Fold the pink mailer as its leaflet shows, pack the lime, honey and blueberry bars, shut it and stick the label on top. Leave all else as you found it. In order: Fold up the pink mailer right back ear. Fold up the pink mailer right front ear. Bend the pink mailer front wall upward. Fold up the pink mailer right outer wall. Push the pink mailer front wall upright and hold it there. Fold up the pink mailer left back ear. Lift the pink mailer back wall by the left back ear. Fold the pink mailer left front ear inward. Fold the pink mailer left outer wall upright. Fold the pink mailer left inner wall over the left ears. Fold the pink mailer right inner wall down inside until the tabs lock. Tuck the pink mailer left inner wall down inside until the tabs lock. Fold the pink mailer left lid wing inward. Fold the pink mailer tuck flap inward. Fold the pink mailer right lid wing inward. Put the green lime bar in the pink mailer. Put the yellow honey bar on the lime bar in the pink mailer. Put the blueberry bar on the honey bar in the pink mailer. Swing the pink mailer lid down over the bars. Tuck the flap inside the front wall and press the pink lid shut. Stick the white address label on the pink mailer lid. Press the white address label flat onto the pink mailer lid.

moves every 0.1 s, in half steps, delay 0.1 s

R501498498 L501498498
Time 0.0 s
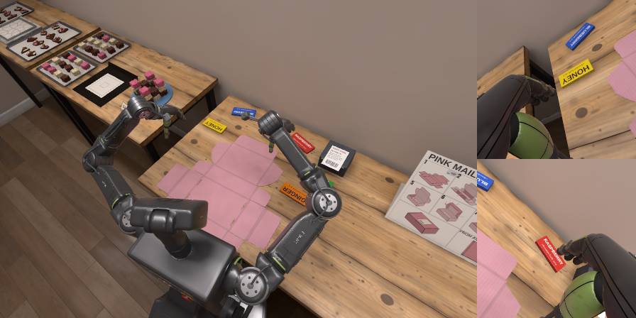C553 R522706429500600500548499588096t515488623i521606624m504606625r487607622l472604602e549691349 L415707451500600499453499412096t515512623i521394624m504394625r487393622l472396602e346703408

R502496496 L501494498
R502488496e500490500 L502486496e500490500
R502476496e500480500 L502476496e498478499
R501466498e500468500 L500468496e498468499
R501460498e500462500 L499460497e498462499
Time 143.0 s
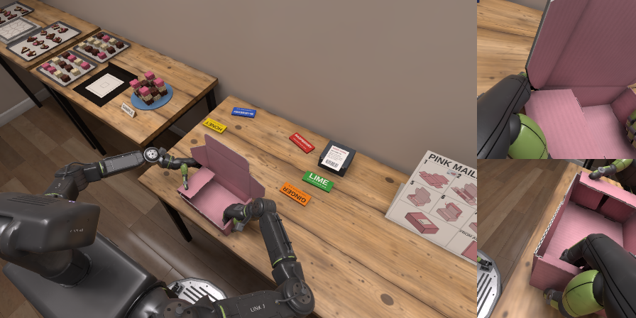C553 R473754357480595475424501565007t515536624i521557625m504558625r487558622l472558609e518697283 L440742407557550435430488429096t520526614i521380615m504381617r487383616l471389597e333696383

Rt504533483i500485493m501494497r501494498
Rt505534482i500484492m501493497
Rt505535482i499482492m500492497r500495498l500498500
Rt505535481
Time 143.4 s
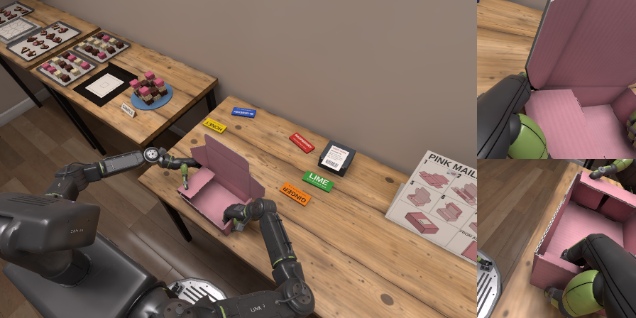C553 R473754357480595475424501565003t515537623i522556624m505557624r488556621l472557609e518697283 L440742407557550435430488429096t520527614i521380615m504381617r487383616l471389597e333696383

R500496500501502503500
R502496501504502506500r501495498l501497499
R502496501503502508500i503482492
R502494501504502506500
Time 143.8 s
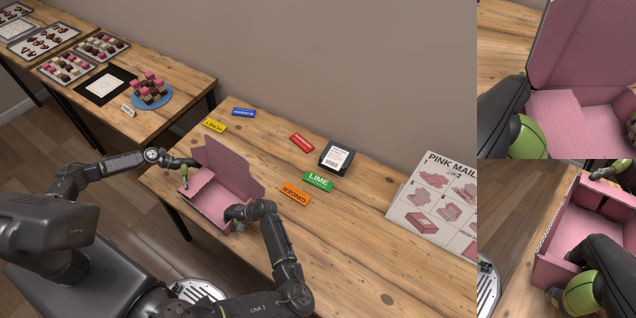C553 R473754357478595476424499565003t515537623i517555624m504556624r487556621l471556609e518698282 L440742407557550435430488429096t520526614i521380615m504381617r487383616l471389597e333696383

R502496501503502504500
hold
R499496502
hold
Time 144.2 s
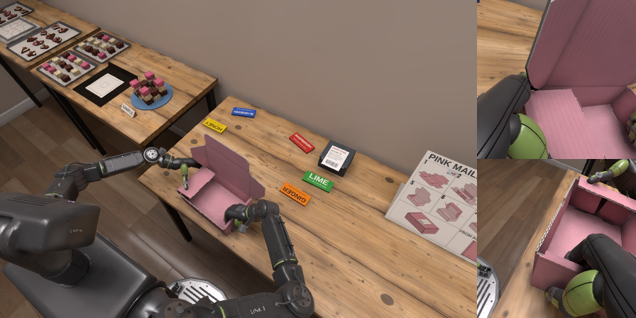C553 R473754357476594477424496565003t515537623i517555624m504556624r488556621l472556609e518698282 L440742407557550435430488429096t520526614i521380615m504381617r487383616l471389597e333696383

R499496502499502502500
R499496502493502505500
R501496503486502511500
R501498503482502514500
R499502502481502515500
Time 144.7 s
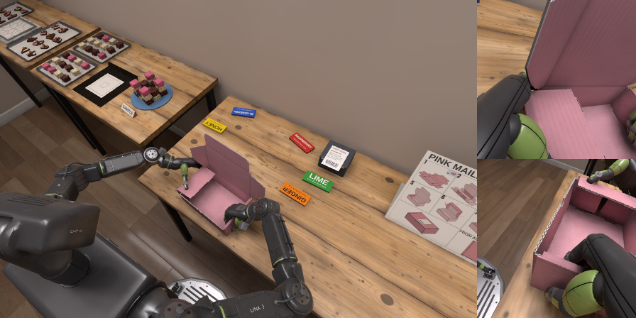C553 R473754357474593473423497564003t514537623i517555624m504556624r488556621l472555609e517698284 L440742407557550435430488429096t520526614i521380615m504381617r487383616l471389597e333696383

R500506500478504518500e486502529
R500508500473504520500
R501512498470504521500t507538480r500498499l500500501
R501516498469504523500r500497499l501500500
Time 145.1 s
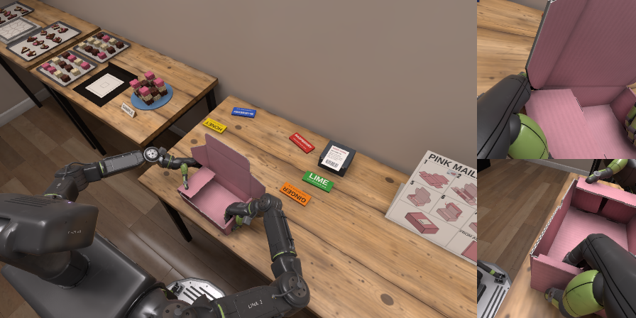C553 R473752357469589465423498563004t513535624i517554624m504554624r488554621l472554609e516697288 L440741407557550435430488429096t521526615i521380615m504381617r487383616l471389597e334696383

hold
R502516496478508518500
Ri503485493
Rl501500500
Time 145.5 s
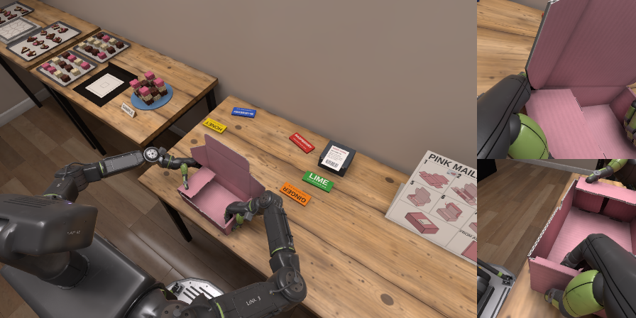C553 R473752357468586461422499563004t513534624i517553623m504553623r488553620l472554609e515697291 L440741407557550435430488429096t522525615i521380615m504381617r487383616l471389597e334696383

hold
hold
R498512495481506511500t506534483i499489494m500497498 L496490505504510502500
R497508496485506504500t505530487i499491496m500498499r500499500 L487474518502518505500
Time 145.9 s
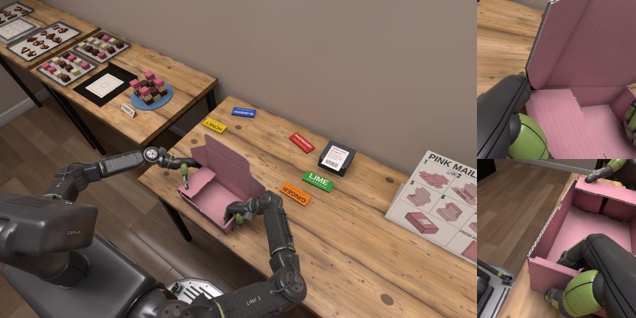C553 R473752357468586461422499563004t513534624i521552624m504553623r488553620l472554609e515697291 L440741407557550435430488429096t522525615i521380615m504381617r487383616l471389597e334696383

R495506496484506506500t505527489i499493497m500499499 L463474540503514504500
Rt504524491i499493497 L436486558504506502500
Rt504522492i499493497 L423494567504502500500t499501500m500499500r500495496l500494495
R499508493t503521492i499494497m500499499r500499500 L427496565504504500500t500498502i500506504m500505504r500501500l501506504
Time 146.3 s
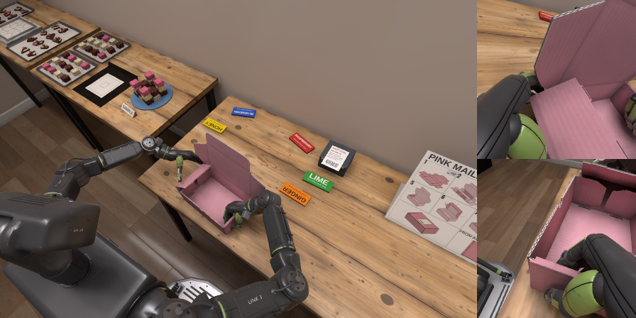C553 R472752358469587461424502565004t513534624i521553624m504554623r488554621l473554609e516697291 L432738415549552430424486436096t515525615i521380615m504381617r487384616l471389597e334693385

Rt503520493i499495498l500501500 L447496537512512494500t500488507i500512507m500511507r500501500l501511507
Rt503519493 L470498508520520490500t500488507i500512507m500512507r501500500l501510508
Rt503518494i500494498 L478502496524522487500t500489506i500511506m500512505r500498499l500509506
Rt503517494 L478502494525524485500i500509504m500512502
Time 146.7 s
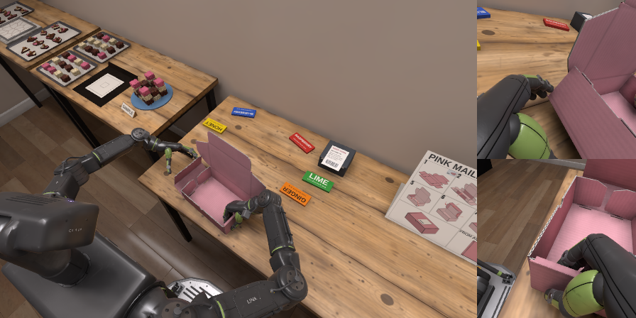C553 R472751358468586460424502565005t513535624i520554624m504555623r487554621l472555609e515697291 L420738424546556431419494442096t515517620i521390621m504390623r487383615l472396602e335693385

L476502495525524485500t500488503i500510503m500511501l500505503e504500502
L478500496524524487500t500488502i500508501m500512500l500505502
L478498496524524487500t500491501i500513500m500512500l501509504
Rt503516494 L477500493524524487500t500498500i500511500m500512500l500508503
